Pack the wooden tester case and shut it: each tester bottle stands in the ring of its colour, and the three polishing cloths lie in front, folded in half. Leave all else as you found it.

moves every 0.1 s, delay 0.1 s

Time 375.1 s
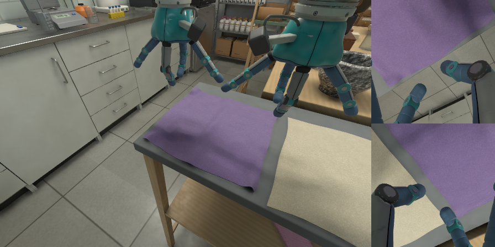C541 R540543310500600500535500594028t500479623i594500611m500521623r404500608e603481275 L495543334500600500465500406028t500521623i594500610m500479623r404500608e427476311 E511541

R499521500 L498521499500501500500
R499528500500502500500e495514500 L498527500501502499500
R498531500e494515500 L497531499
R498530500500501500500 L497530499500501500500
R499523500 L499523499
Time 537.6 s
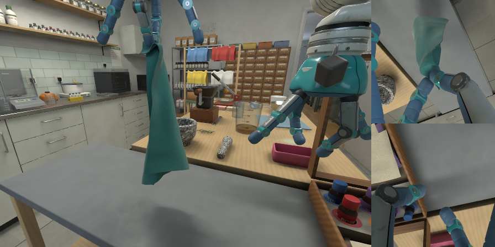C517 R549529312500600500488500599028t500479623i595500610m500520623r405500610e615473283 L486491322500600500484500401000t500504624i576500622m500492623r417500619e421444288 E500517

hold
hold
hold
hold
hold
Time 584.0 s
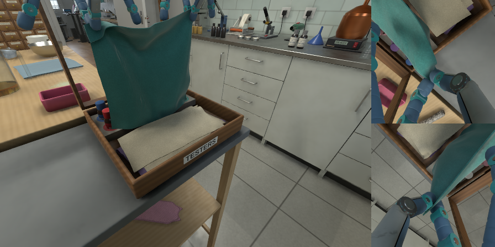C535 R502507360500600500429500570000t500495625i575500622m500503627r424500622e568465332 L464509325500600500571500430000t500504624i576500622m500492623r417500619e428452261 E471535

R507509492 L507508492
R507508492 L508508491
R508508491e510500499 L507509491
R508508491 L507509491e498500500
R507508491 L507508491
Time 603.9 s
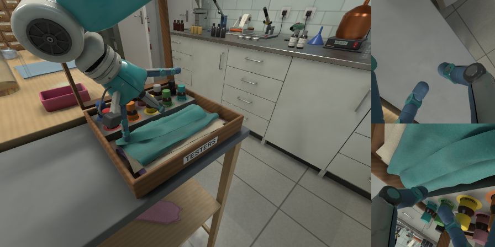C535 R482549335548577543433500575021t500483623i596500608m500517623r405500610e521476319 L425527255500600500571500430020t500517623i590500614m500484623r404500608e374445212 E471535

R495498507
R496498505
R498498504
R499498502
hold
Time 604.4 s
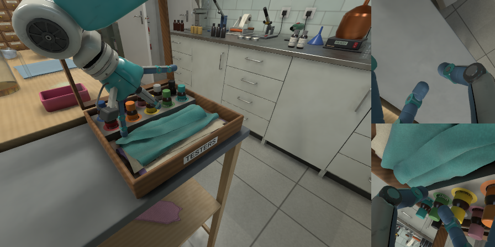C535 R480549338548577543433500575021t500483623i596500608m500517623r405500610e520477318 L425527255500600500571500430020t500517623i590500614m500484623r404500608e374445212 E471535

hold
hold
R500495500
R500490500
R501485498
R504483496
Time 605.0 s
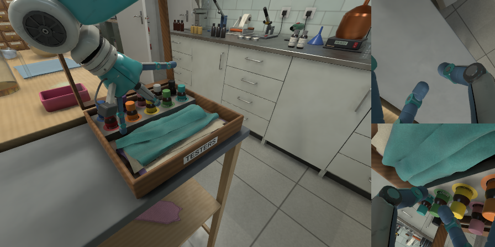C535 R479546338548577543433500574021t500483623i596500608m500517623r405500610e520476318 L425527255500600500571500430020t500517623i590500614m500484623r404500608e374445212 E471535

R509483492e506486505
R513486489e509485506
R516492487
R518497486
R518502487
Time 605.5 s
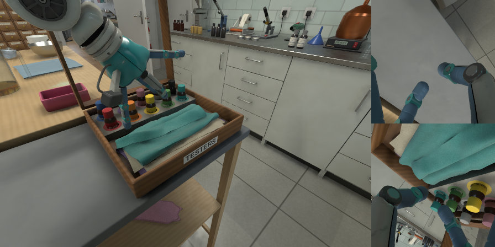C535 R485540333548577543433500574021t500483623i596500608m500517623r405500610e524469321 L425527255500600500571500430020t500517623i590500614m500484623r404500608e374445211 E471535

R515506489
R510511493
R506513495
R503508497
hold
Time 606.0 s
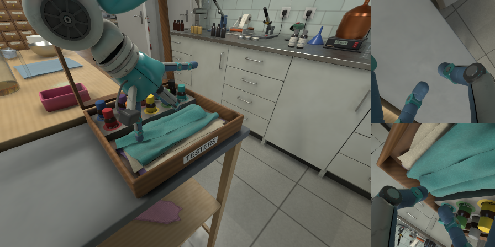C535 R491545329548577543433500574021t500483623i596500608m500517623r405500610e528471323 L425527255500600500571500430020t500517623i590500614m500484623r404500608e374445211 E471535

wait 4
R500499500
hold
hold
hold
R498500497
R495502494
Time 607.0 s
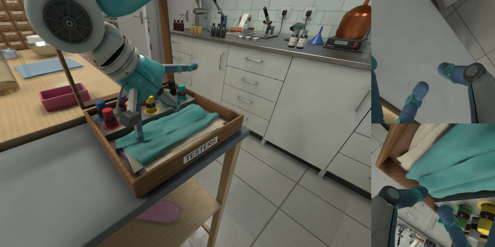C535 R491546329548577543433500574021t500483623i596500608m500517623r405500610e528471323 L425527255500600500571500430020t500517623i590500614m500484623r404500608e374445211 E471535

R494504494
R494505495
R495505496
R496504497
R497503499
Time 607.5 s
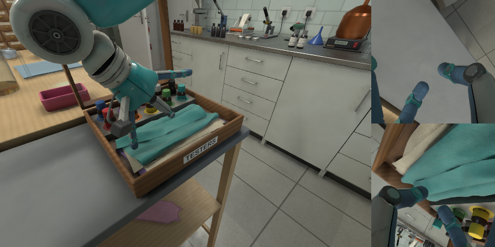C535 R488548327548577543433500574021t500483623i596500608m500517623r405500610e524474321 L425527255500600500571500430020t500517623i590500614m500484623r404500608e374445211 E471535

R498502501
R498500503
R497499504
R496499504
R495499504
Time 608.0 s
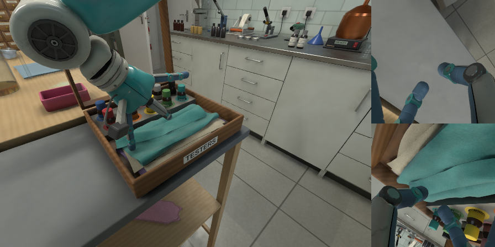C535 R486550328548577543433500574021t500483623i596500608m500517623r405500610e523475320 L425527255500600500571500430020t500517623i590500614m500484623r404500608e374445211 E471535

R495498506
R494498506
R494499506
R494499506
R495498505
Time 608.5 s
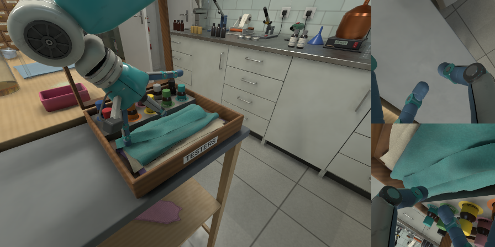C535 R483550332548577543433500574021t500483623i596500608m500517623r405500610e521476319 L425527255500600500571500430020t500517623i590500614m500484623r404500608e374445211 E471535

R496498504
R498499503
hold
hold
hold
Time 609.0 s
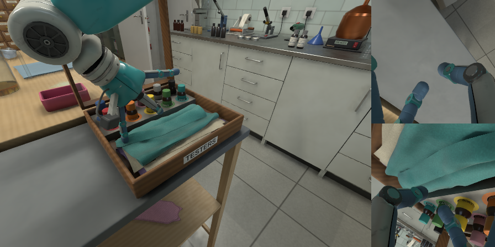C535 R481550334548577543433500574021t500483623i596500608m500517623r405500610e520477318 L425527255500600500571500430020t500517623i590500614m500484623r404500608e374445211 E471535

hold
hold
R500499499
hold
R500500499
hold
R501500499
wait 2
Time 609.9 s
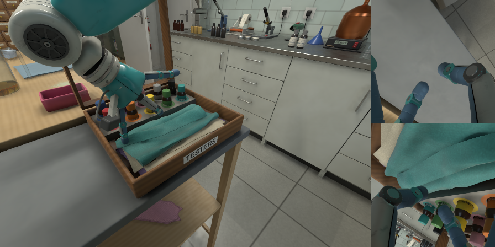C535 R481550334548577543433500574021t500483623i596500608m500517623r405500610e520477318 L425527255500600500571500430020t500517623i590500614m500484623r404500608e374445211 E471535

R500499500
R500500499
hold
R501500499
hold
hold
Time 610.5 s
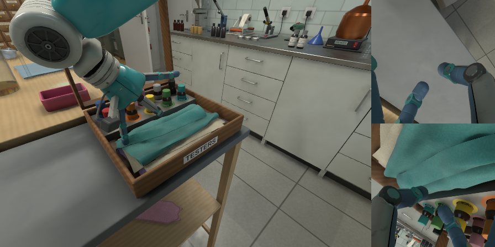C535 R481551334548577543433500574021t500483623i596500608m500517623r405500610e520478318 L425527255500600500571500430020t500517623i590500614m500484623r404500608e374445211 E471535

R500500500
hold
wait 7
R500498500
R499498501
R498498502
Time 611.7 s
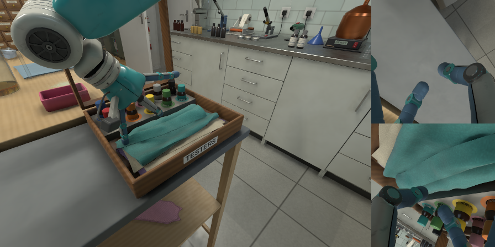C535 R481551334548577543433500574021t500483623i596500609m500517623r405500610e520478318 L425527255500600500571500430020t500517623i590500614m500484623r404500608e374445211 E471535

R497498502
R497499503
R497499503
R498499503
R497499503
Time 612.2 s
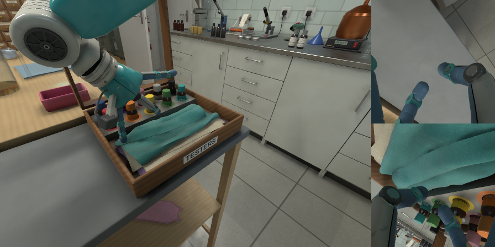C535 R479551336548577543433500574021t500483623i596500609m500517623r405500610e519478317 L425527255500600500571500430020t500517623i590500614m500484623r404500608e374445211 E471535

R497499502
R498498501
hold
hold
hold
R499499501
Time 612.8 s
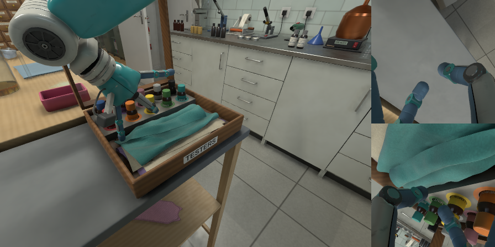C535 R478551337548577543433500575021t500483623i596500609m500517623r405500610e518479316 L425527255500600500571500430020t500517623i590500614m500484623r404500608e374445211 E471535

R498499502
R499500501
R499499501
hold
hold
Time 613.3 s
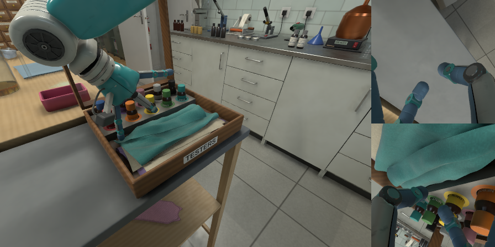C535 R477551338548577543433500575021t500483623i596500609m500517623r405500610e517479316 L425527255500600500571500430020t500517623i590500614m500484623r404500608e374445211 E471535

hold
R500497500
R500495500
R501493499
R502490498
R503487498
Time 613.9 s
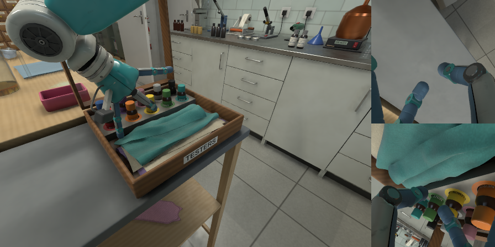C535 R477549338548577543433500574021t500483623i596500609m500517623r405500610e518478316 L425527255500600500571500430020t500517623i590500614m500484623r404500608e374445211 E471535

R504486497
R506487495
R508490494
R506494495
hold
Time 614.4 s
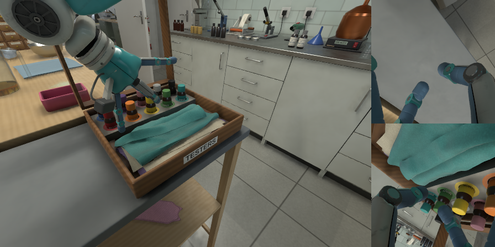C535 R480544336548577543433500574021t500483623i596500609m500517623r405500610e520474319 L425527255500600500571500430020t500517623i590500614m500484623r404500608e374445211 E471535

hold
hold
R508499497
R515499494
R519501493
R519503494
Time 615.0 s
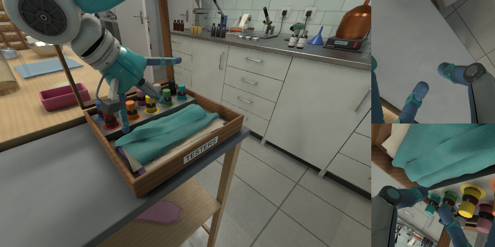C535 R484544334548577543433500574021t500483623i596500609m500517623r405500610e525473321 L425527255500600500571500430020t500517623i590500614m500484623r404500608e374445211 E471535

R515507495
R511509496
R507510498e500502500
R503509498e498504499
R500506499
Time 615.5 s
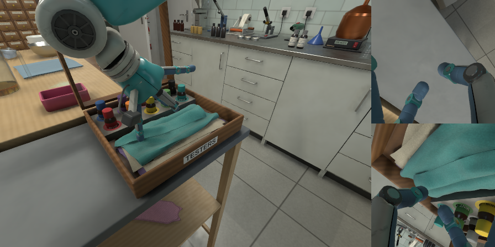C535 R490548333548577543433500574021t500483623i596500609m500517623r405500610e528474323 L425527255500600500571500430020t500517623i590500614m500484623r404500608e374445212 E471535

R500505500
R499502501
R499501501
R498500502
R498500502
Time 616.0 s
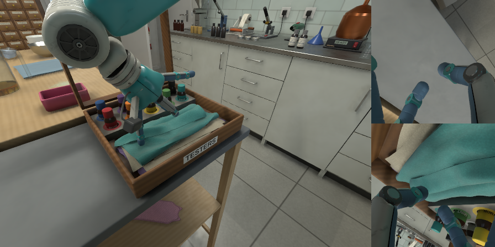C535 R490551333548577543433500574021t500483623i596500609m500517623r405500610e527476323 L425527255500600500571500430020t500517623i590500614m500484623r404500608e374445211 E471535

R497499503
R496498503
R496498503
R497498503
hold
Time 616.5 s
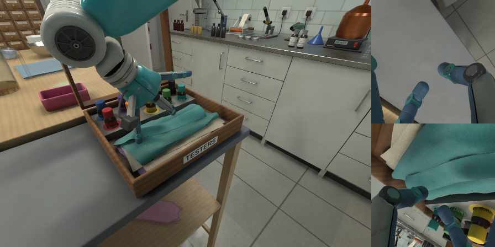C535 R488551335548577543433500574021t500483623i596500609m500517623r405500610e526477322 L425527255500600500571500430020t500517623i590500614m500484623r404500608e374445211 E471535

R500499501
R500499500
hold
hold
R499498501
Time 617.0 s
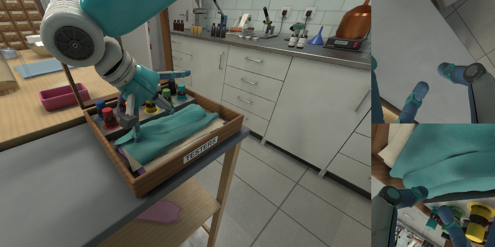C535 R487551336548577543433500574021t500483623i596500609m500517623r405500610e526477322 L425527255500600500571500430020t500517623i590500614m500484623r404500608e374445211 E471535

R497497503
R496496504
R497496504
R497496503
R496496503
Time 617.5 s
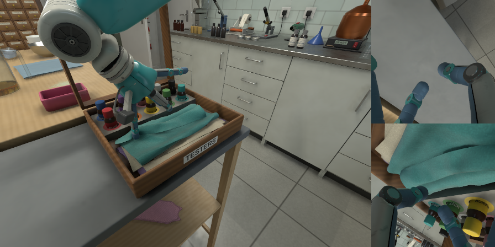C535 R486550338548577543433500574021t500483623i596500608m500517623r405500610e525477321 L425527255500600500571500430020t500517623i590500614m500484623r404500608e374445211 E471535

R496496503
R496497503
R496498503
R497498503
R498498502
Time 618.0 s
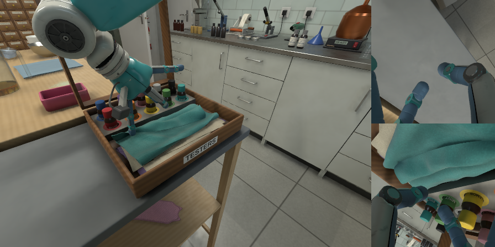C535 R483549340548577543433500575021t500483623i596500609m500517623r405500610e523477320 L425527255500600500571500430020t500517623i590500614m500484623r404500608e374445211 E471535

hold
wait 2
R500497500
R499495501
R499493501
R499493501
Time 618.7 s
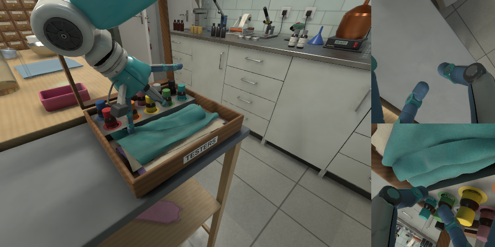C535 R483548341548577543433500574021t500483623i596500609m500517623r405500610e523476320 L425527255500600500571500430020t500517623i590500614m500484623r404500608e374445211 E471535

R499493501
R498494502
R498495503
R498497503
R497498502
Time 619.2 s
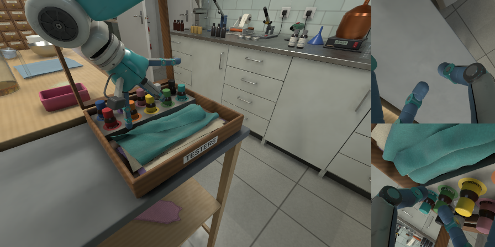C535 R482546342548577543433500575021t500483623i596500609m500517623r405500610e522475320 L425527255500600500571500430020t500517623i590500614m500484623r404500608e374445211 E471535

R497499502
hold
hold
hold
R503495494
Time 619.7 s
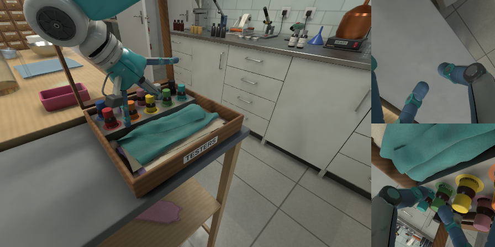C535 R481546343548577543433500575021t500483623i596500609m500517623r405500610e521476319 L425527255500600500571500430020t500517623i590500614m500484623r404500608e374445211 E471535

R505492487
R506492482e502491502
R506495479
R506499479
R506503480
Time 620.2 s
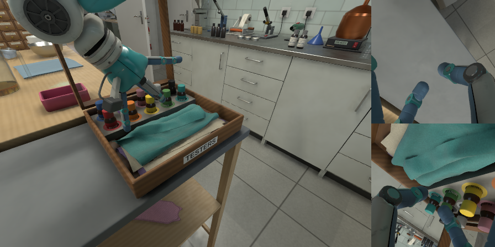C535 R483544334548577543433500574021t500483623i596500609m500517623r405500610e523473320 L425527255500600500571500430020t500517623i590500614m500484623r404500608e374445212 E471535

R505507485
R504510489
R502511494
R500510498
R498507501
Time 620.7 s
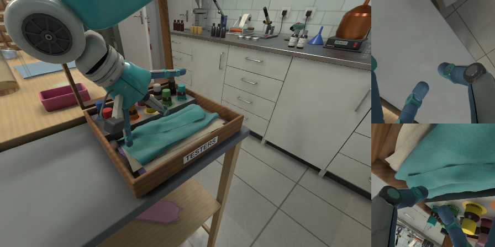C535 R485549330548577543433500574021t500483623i596500609m500517623r405500610e523476320 L425527255500600500571500430020t500517623i590500614m500484623r404500608e374445211 E471535

R496504503
R495501504
R495499505
R495498506
R495497506
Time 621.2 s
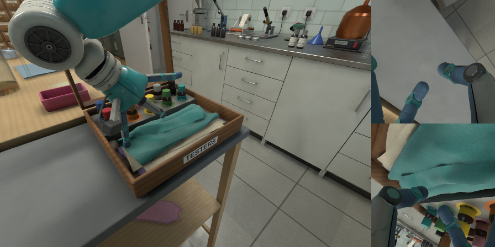C535 R482551332548577543433500575021t500483623i596500609m500517623r405500610e521478319 L425527255500600500571500430020t500517623i590500614m500484623r404500608e374445211 E471535

R495496505
R495496505
R495496505
R495497505
R496498505
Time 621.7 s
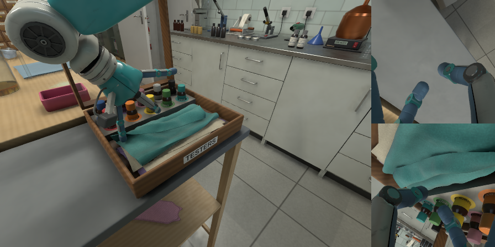C535 R479550335548577543433500575021t500483623i596500609m500517623r405500610e520478318 L425527255500600500571500430020t500517623i590500614m500484623r404500608e374445211 E471535

R496499505
R496500504
R497501503
hold
R500499500
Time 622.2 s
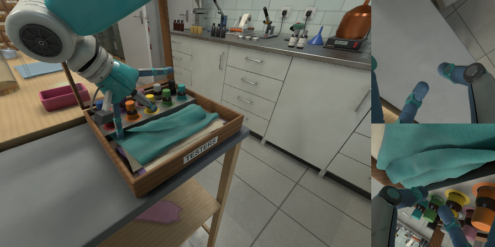C535 R477550338548577543433500575021t500483623i596500609m500517623r405500610e518479316 L425527255500600500571500430020t500517623i590500614m500484623r404500608e374445211 E471535

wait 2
R502498501
R505498504
R507498505
R508498506
R509497506
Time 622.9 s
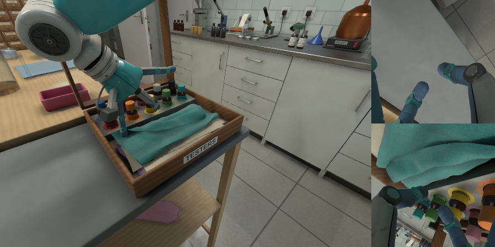C535 R479550339548577543433500575021t500483623i596500609m500517623r405500610e519479317 L425527255500600500571500430020t500517623i590500614m500484623r404500608e374445211 E471535

R510497507
R511497507e509494506
R511497508e507494505
R511497508
R512497507
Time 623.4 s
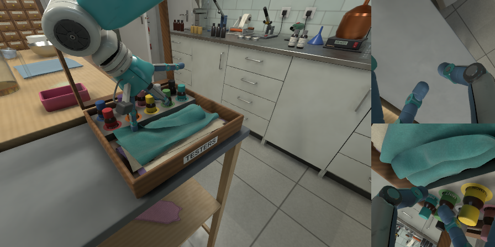C535 R484549344548577543433500575021t500483623i596500608m500517623r405500610e524477320 L425527255500600500571500430020t500517623i590500614m500484623r404500608e374445211 E471535

R512498507
R511498508
R510499507
R510498506
hold
